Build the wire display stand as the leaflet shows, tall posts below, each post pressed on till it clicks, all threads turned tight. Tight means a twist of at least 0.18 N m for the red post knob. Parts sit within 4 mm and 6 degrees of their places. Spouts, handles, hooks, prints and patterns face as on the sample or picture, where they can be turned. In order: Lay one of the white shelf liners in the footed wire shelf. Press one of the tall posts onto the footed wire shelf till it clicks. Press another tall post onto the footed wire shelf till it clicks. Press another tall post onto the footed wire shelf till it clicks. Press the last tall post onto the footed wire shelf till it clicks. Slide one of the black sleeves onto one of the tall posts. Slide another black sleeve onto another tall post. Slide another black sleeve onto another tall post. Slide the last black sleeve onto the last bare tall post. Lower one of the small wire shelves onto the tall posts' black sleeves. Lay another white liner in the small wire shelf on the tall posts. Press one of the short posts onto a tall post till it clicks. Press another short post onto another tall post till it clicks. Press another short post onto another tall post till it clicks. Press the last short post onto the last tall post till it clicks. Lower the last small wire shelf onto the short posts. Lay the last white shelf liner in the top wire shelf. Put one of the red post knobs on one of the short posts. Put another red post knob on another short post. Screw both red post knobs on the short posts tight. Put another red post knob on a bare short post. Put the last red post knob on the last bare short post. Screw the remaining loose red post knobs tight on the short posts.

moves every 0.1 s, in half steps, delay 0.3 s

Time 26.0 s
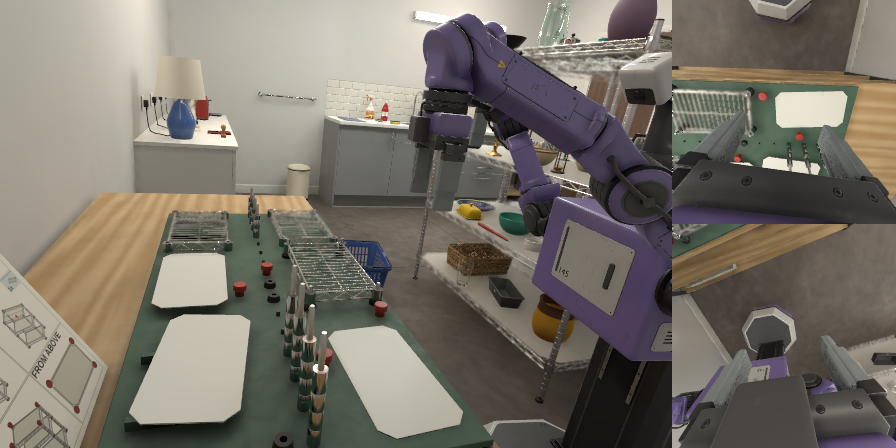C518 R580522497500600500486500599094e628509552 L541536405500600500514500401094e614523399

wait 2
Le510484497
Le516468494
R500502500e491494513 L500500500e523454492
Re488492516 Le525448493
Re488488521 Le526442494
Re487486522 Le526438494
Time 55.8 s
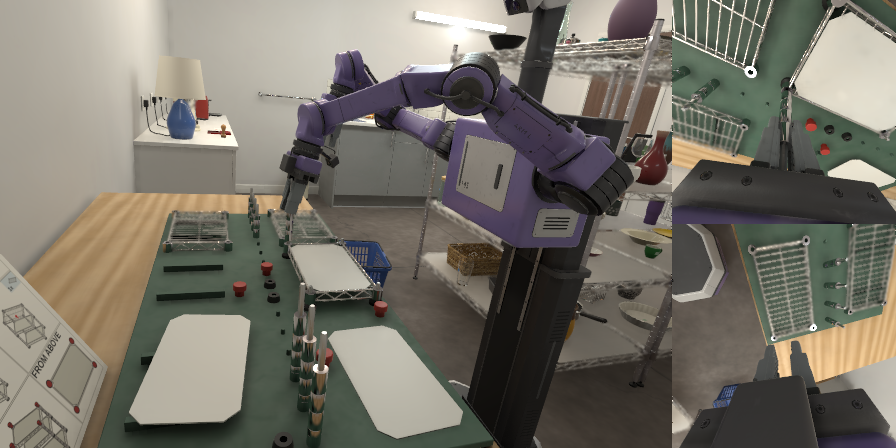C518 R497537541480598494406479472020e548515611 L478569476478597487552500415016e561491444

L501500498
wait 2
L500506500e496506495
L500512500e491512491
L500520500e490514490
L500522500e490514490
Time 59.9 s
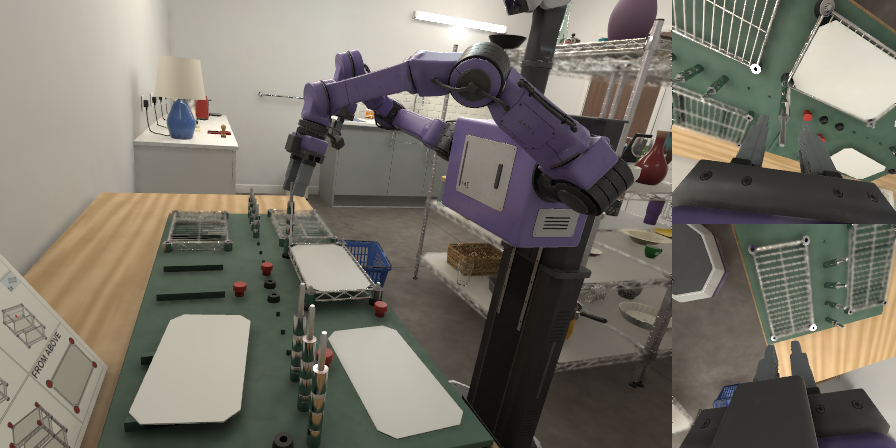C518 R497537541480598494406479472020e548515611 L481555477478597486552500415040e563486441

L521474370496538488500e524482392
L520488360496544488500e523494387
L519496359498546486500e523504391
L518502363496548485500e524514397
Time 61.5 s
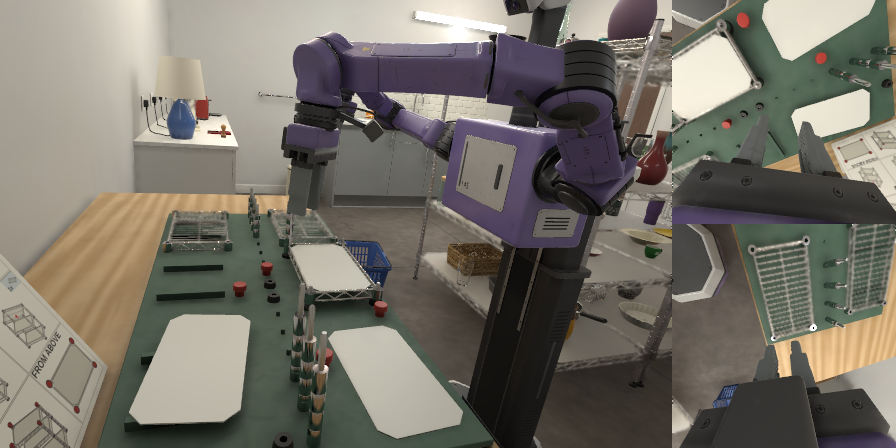C518 R497537541480598494406479472020e548515611 L492546403494600497462495408040e578491390

L512544389502532494500
L509542421501524496500
L506532453
L503518478500508500500
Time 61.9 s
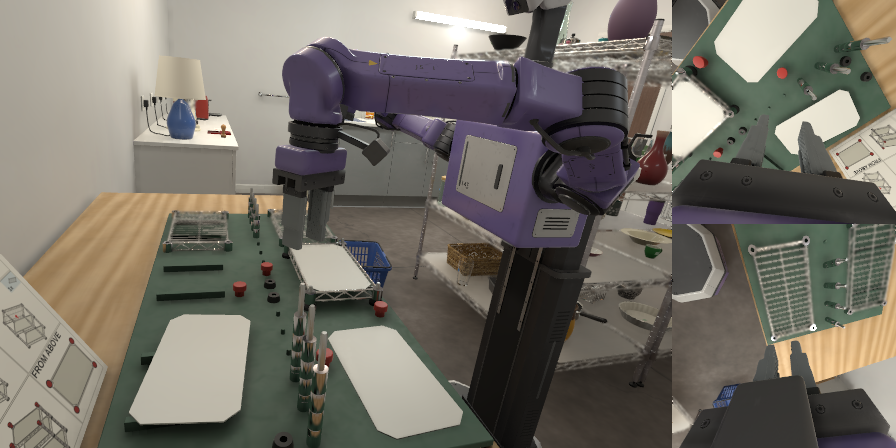C518 R497537541480598494406479472020e548515611 L494551380498600500440499420040e579499383

hold
hold
hold
hold
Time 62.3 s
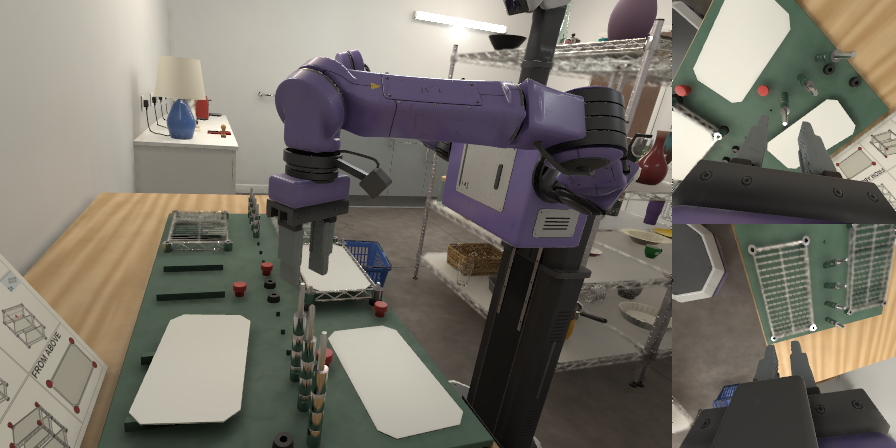C518 R497537541480598494406479472020e548515611 L496557370500600500432500427040e579504381

hold
L499500502
L499502502
hold
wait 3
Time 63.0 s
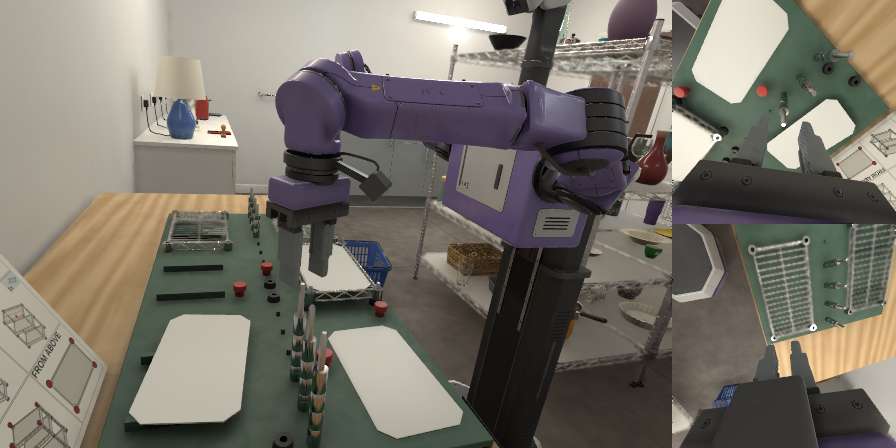C518 R497537541480598494406479472020e548515611 L495558370500600501431500427040e579504381

L500510500
L500522500
L500546500498500499500
L499564502
L500576500e498532489
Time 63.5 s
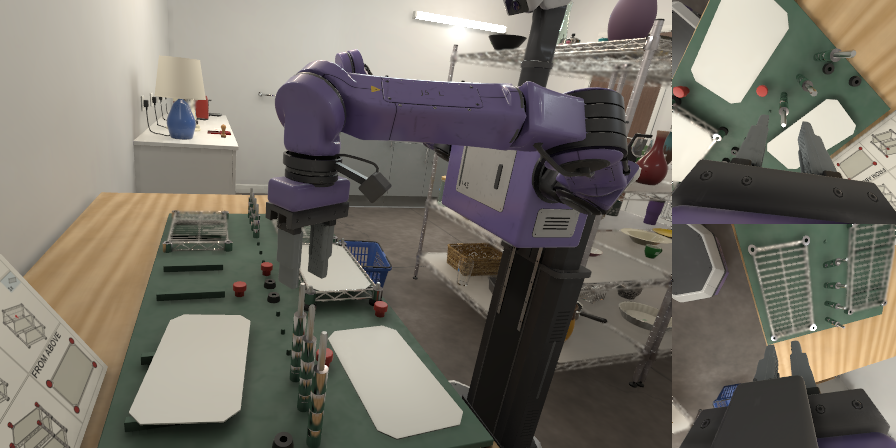C518 R497537541480598494406479472020e548515611 L495558370500600501431500427040e579504381

L500580500
L500570500
L500554500
L502540501
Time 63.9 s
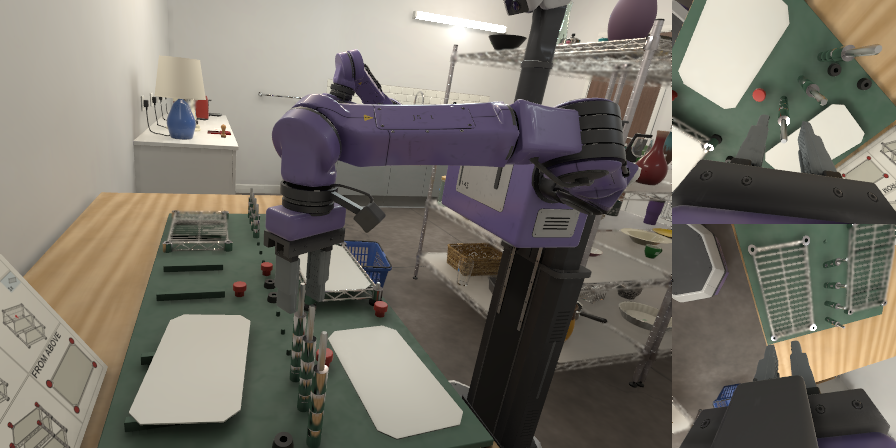C518 R497537541480598494406479472020e548515611 L495569370500600500431500428040e578507380

L502528501
L500518500
hold
hold
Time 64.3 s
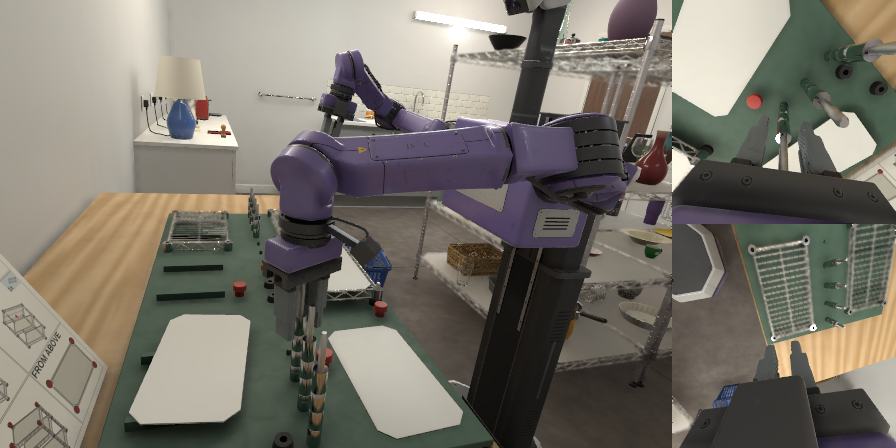C518 R497537541480598494406479472020e548515611 L495578370500600500431500427040e578511379

hold
L502498501500500500460
hold
L500500500
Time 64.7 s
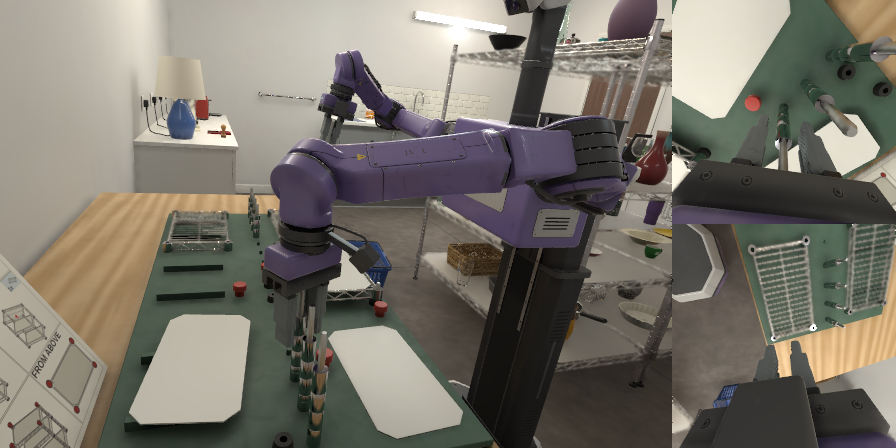C518 R497537541480598494406479472020e548515611 L495579370500600500431500427040e578512379

L500500500
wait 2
L500484500
L500470503
L500452514
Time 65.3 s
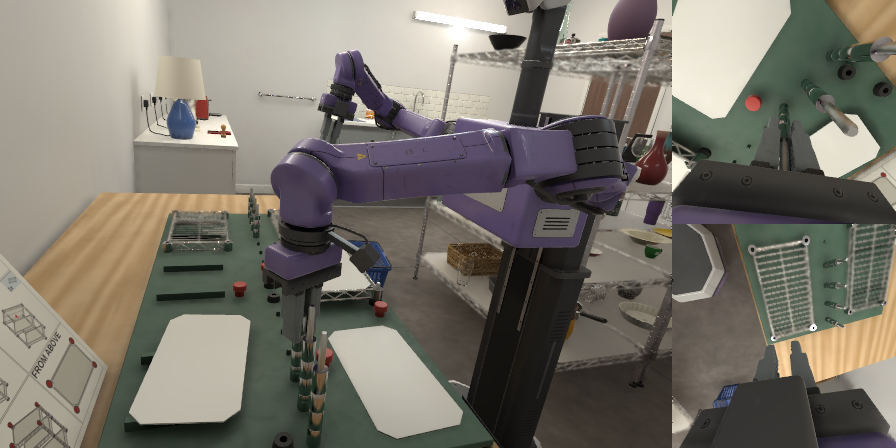C518 R497537541480598494406479472020e548515611 L495579370500600500431500427016e578512379

L500444532
L500442566e504468508
L500444598e502466511
L500452622
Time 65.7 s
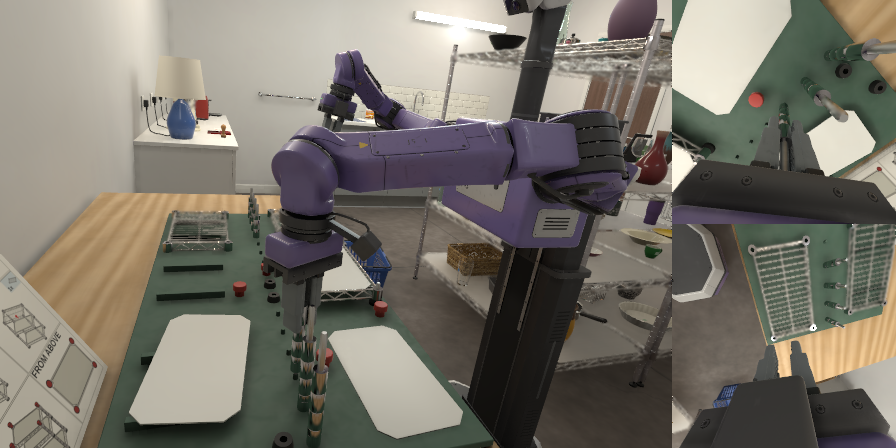C518 R496537541480598494406479472020e548515611 L495574371500600500431500427016e578510379

L500458635
L501466640
L501472640e482466536
L500480639e477472540
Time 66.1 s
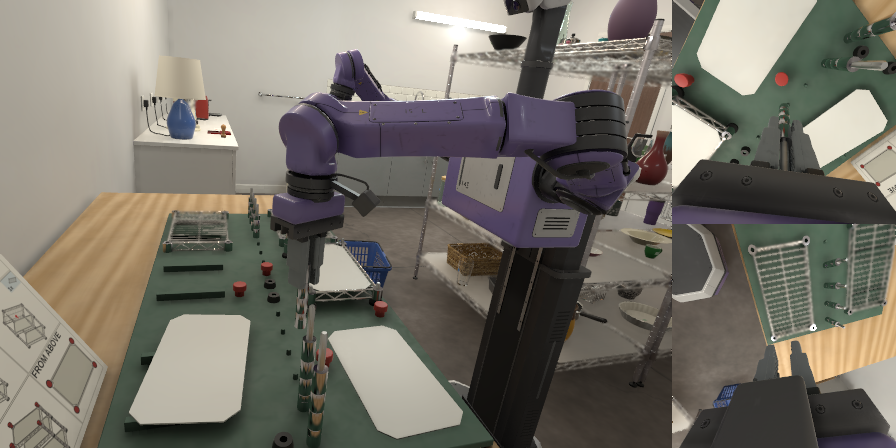C518 R497537541480598494406479472020e548515611 L495566386500600500431500427016e579504381

L499488629e474478540
L501498603e476486534
L501506572
L501508540
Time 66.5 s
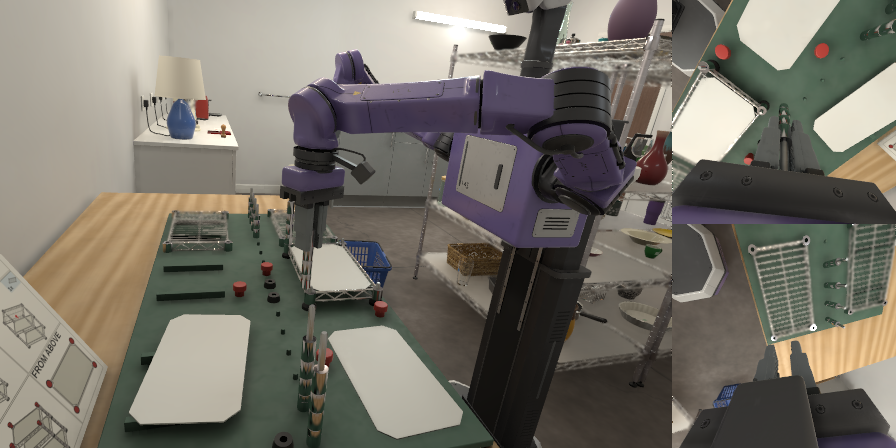C518 R497537541480598494406479472020e548515611 L495561409500600500431500427016e576498387

hold
L501502506
hold
hold
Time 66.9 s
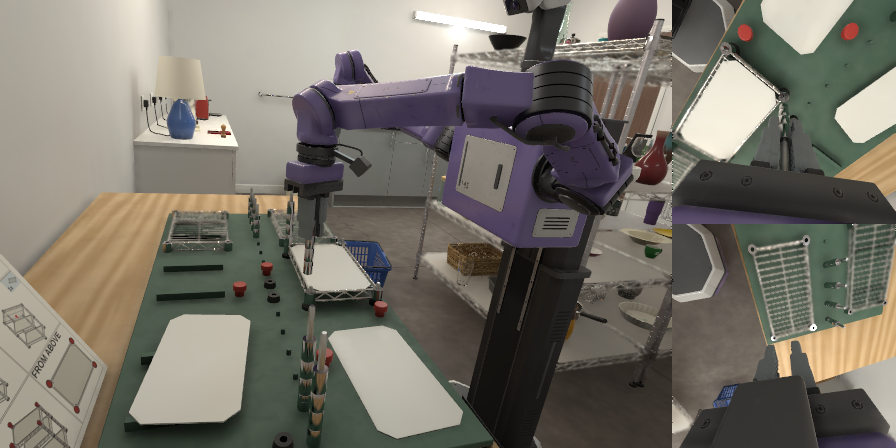C518 R496537541480598494406479472020e548515611 L495562421500600500431500427016e573497391

L506504495
L511512491
L514520488
L511526491
L507526493
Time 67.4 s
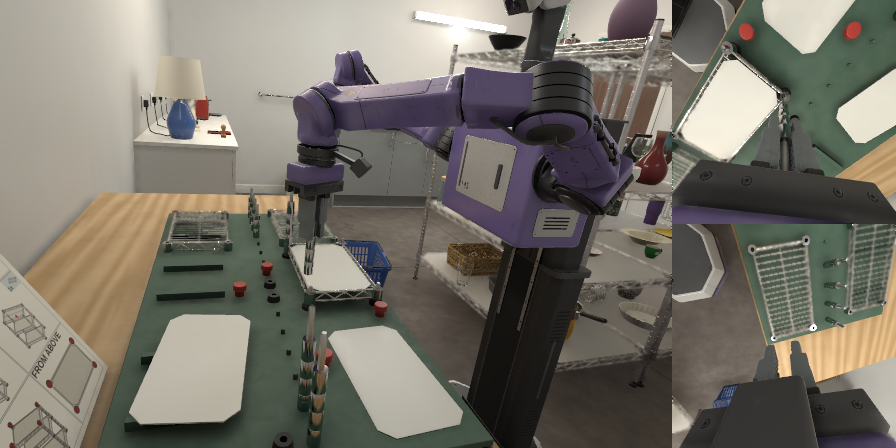C518 R496537541480598494406479472020e548515611 L495563421500600500431500427016e573497391

L504524498
L501520498
L500516500
L500510500
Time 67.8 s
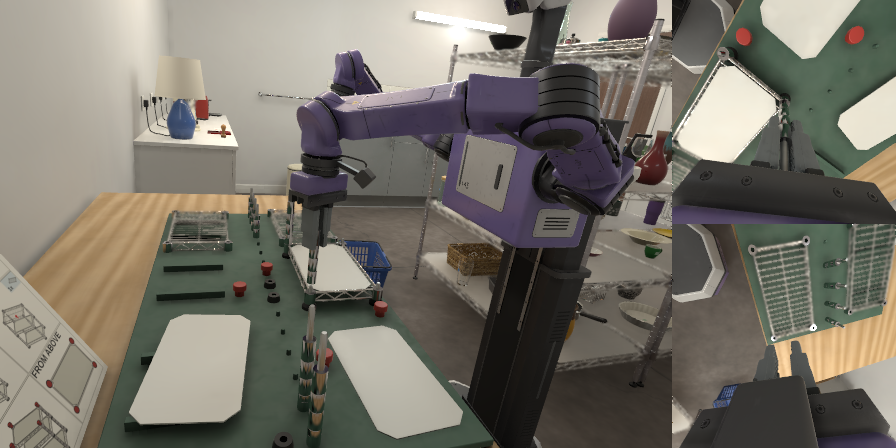C518 R497537541480598494406479472020e548515611 L497567420500600500431500428016e574497389

hold
hold
hold
L500506500
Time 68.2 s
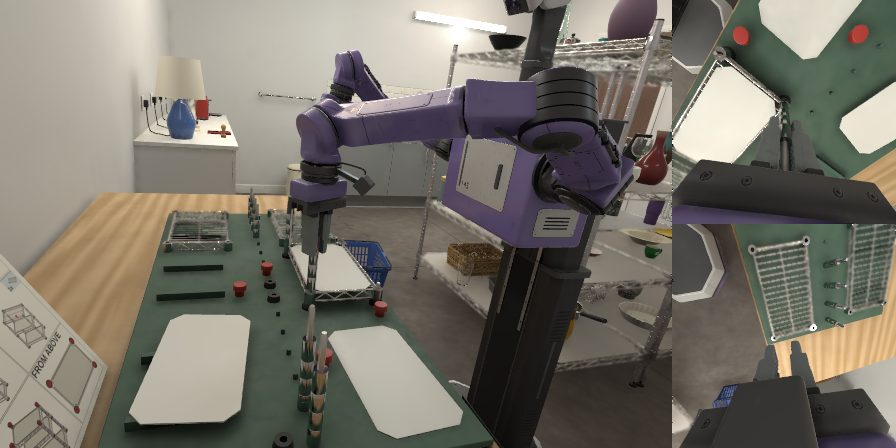C518 R497537541480598494406479472020e548515611 L497569420500600500431500427016e574498389

L500512500
L500520500
L502524501
L502528501
L501534498500500500500
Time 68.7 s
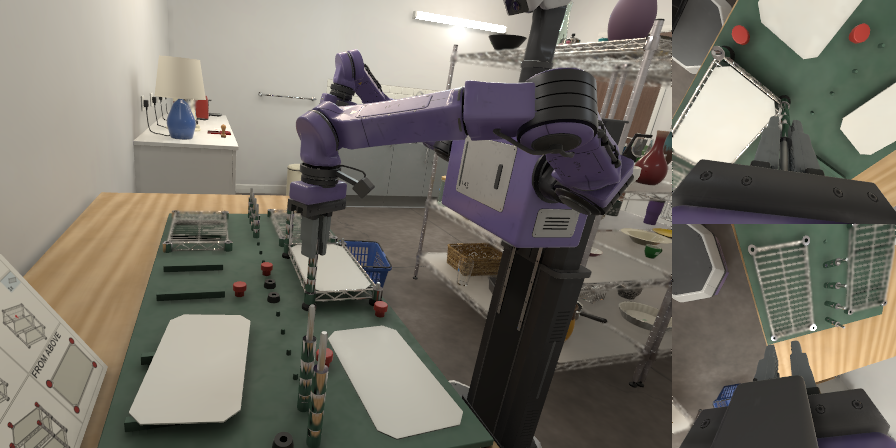C518 R497537541480598494406479472020e548515611 L497570420500600500431500427016e573499389

hold
hold
hold
hold
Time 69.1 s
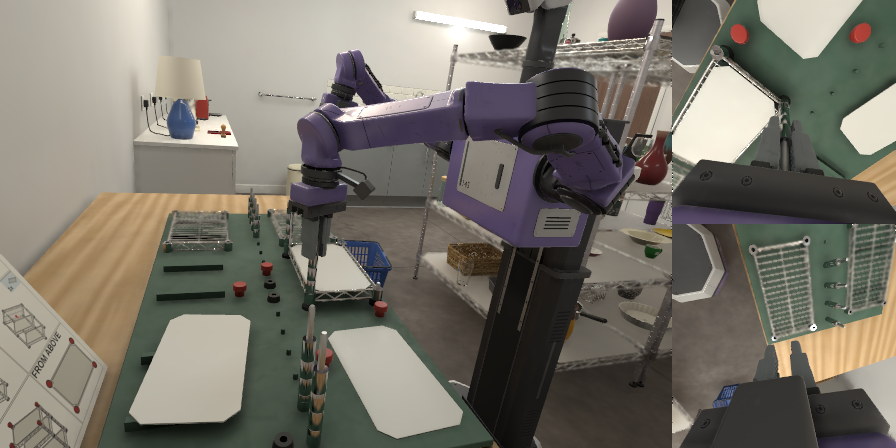C518 R497537541480598494406479472020e548515611 L497571420499600500431499427016e573499389

hold
L500514500e498510496
L500500500
L500496500
L502496501
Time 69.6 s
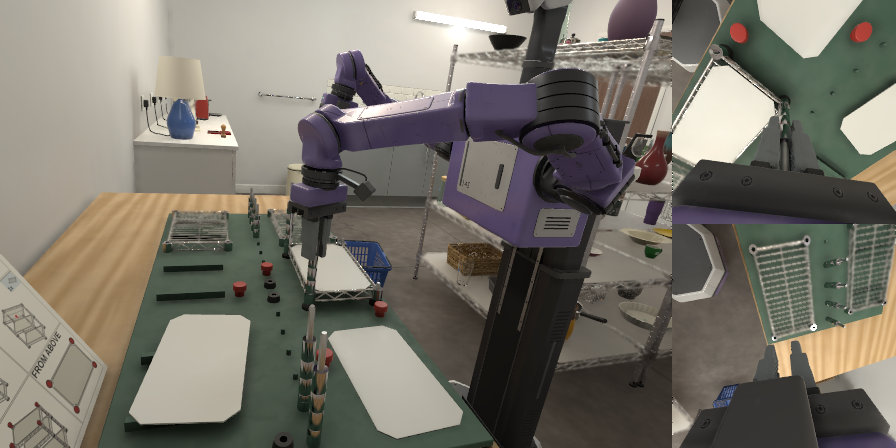C518 R497537542480598494406479472020e548515611 L497571420499600500431499427016e573499389

hold
hold
hold
hold
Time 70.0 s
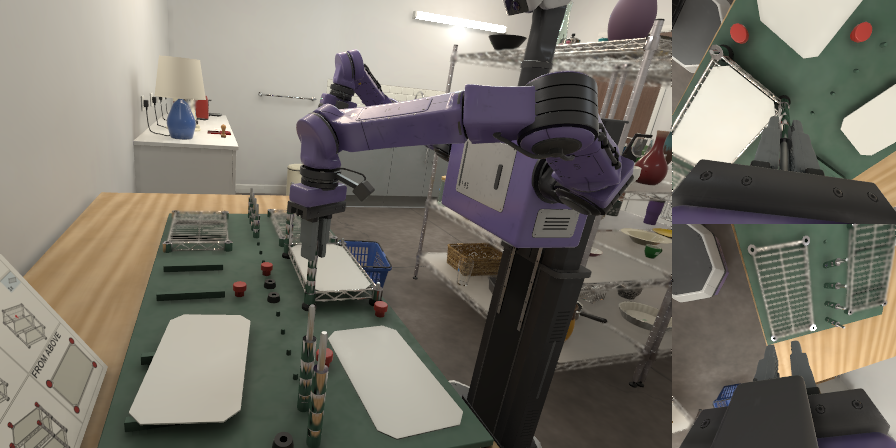C518 R496537541480598494406479472020e548515611 L497571420499600500431500427016e573500389

L502496501
L502494501
hold
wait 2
L500498500500500500524
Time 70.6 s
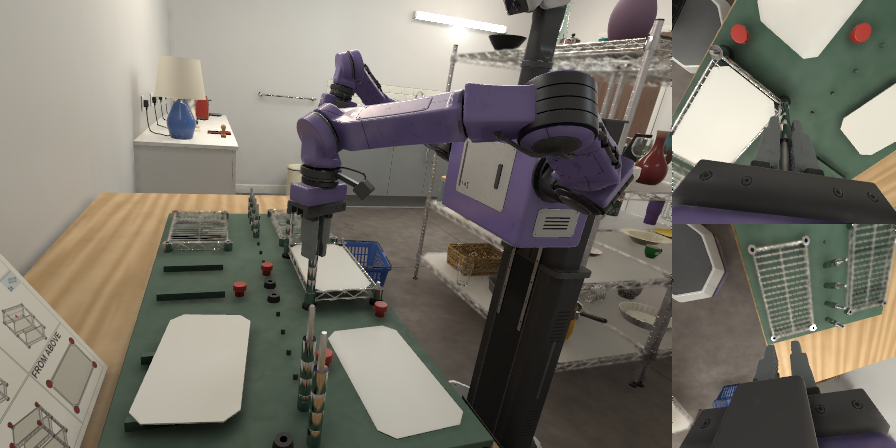C518 R496537541480598494406479472020e548515611 L497571420500600500431499427016e573499389

hold
hold
hold
L501498498
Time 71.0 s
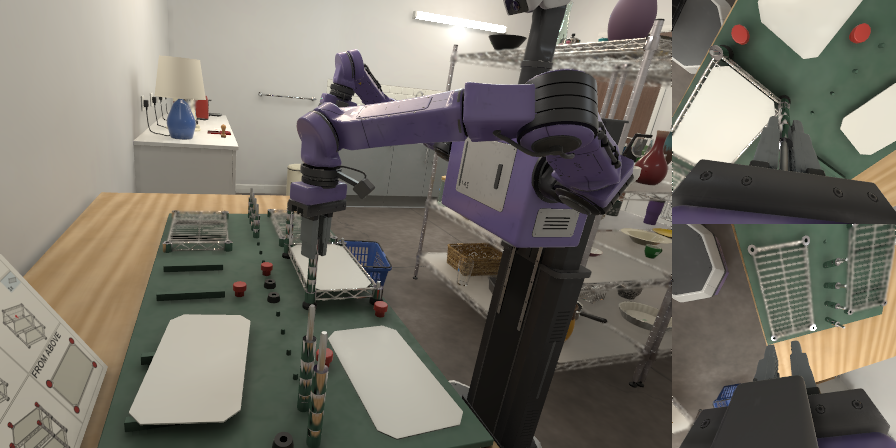C518 R496537541480598494406479472020e548515611 L497570420500600499431499427031e573499389

L501486498
L501468498
L500438500
L500414500
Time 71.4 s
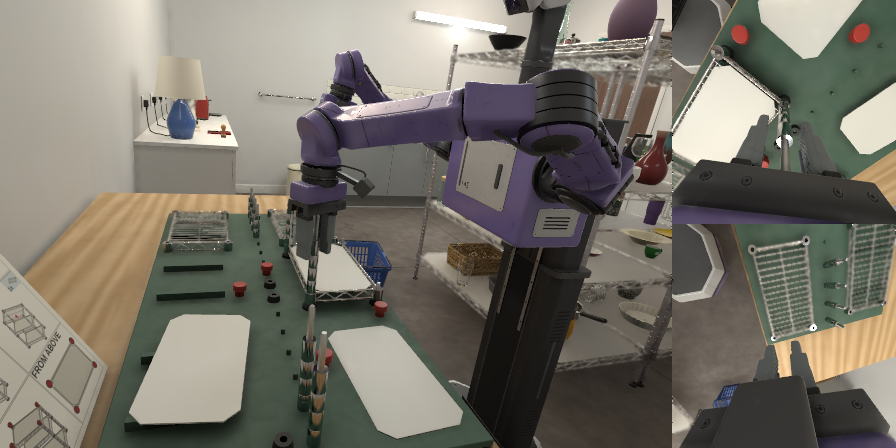C518 R496537541480598494406479472020e548515611 L497570420500600499431499427040e573499389

L500400500e512466514
L500400497e511470512
L501418481
L503440458
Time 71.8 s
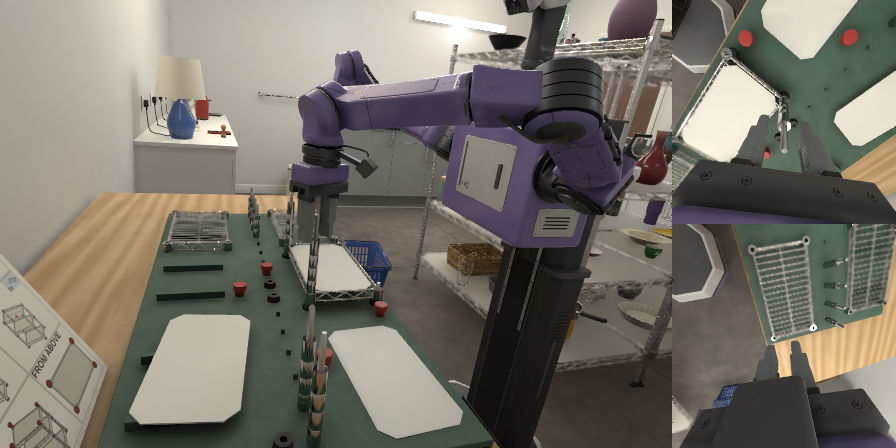C518 R496537541480598494406479472020e548515611 L497560420500600499431499427040e575496390

L504464422
L504482390
L503498370e522524462
L505508361e520530461
